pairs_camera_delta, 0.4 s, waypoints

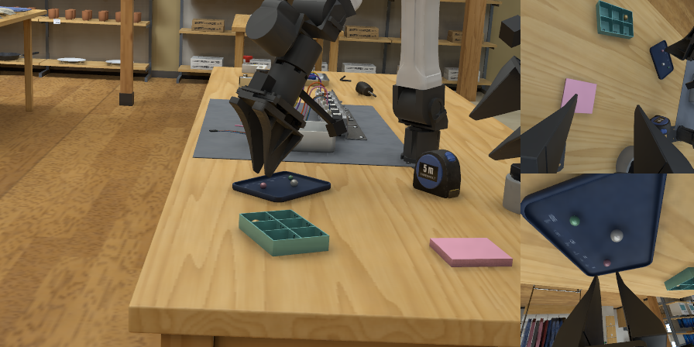R 7 -9 1260, -45 88 -13, 67 24 -70, 23. L 266 -50 977, -58 66 47, -9 -63 77, 75. Camera 341, 5 -97 -25

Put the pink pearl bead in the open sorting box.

R: position x=-1 y=+15 z=+1 rotation rx=-0.2 ry=-0.1 rz=+0.1
